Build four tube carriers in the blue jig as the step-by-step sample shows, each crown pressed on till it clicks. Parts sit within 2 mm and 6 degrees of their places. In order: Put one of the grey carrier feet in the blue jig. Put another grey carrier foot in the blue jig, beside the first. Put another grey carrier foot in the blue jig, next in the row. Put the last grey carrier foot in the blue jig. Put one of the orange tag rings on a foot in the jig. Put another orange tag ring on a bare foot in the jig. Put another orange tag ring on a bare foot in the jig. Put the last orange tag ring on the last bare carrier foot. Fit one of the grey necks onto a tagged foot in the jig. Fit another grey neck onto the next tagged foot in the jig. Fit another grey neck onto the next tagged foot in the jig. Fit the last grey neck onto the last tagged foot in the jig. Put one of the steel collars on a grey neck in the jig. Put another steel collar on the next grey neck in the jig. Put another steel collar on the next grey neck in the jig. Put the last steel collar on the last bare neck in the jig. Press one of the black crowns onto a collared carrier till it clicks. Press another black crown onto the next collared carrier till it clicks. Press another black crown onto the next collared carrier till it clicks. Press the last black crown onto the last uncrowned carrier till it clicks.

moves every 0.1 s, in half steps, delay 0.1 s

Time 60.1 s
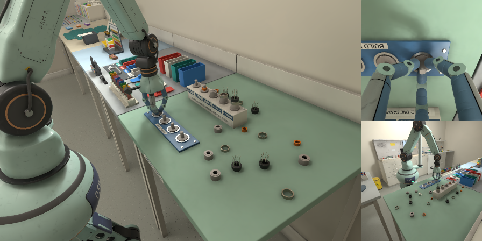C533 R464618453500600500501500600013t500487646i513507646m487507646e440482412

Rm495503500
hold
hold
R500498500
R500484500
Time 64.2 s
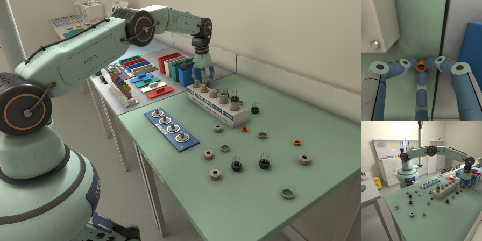C533 R515620506500600500501500600016t500482644i513508644m487507644e461538441

R490442490t500503499
R476430475i497498499m503499499
R461430460t500504499
R448444445t500503499
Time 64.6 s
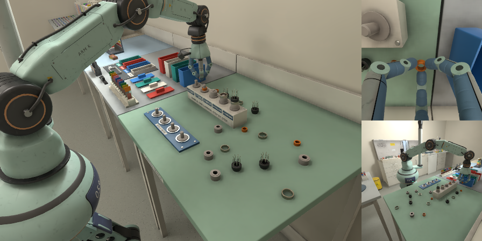C533 R511607502500600501501499600015t500483645i513508644m487507644e459525438

R439462435m503498499
R436478430t500503499i496498499m504498499
R434490430
R433500428
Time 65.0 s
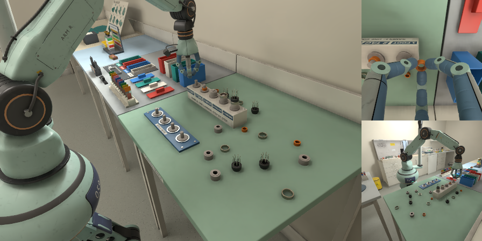C533 R497600488501600501501499600015t500483645i513508644m487507644e451501427

R433508428i496497498
R434512430
R434516432
R434520432
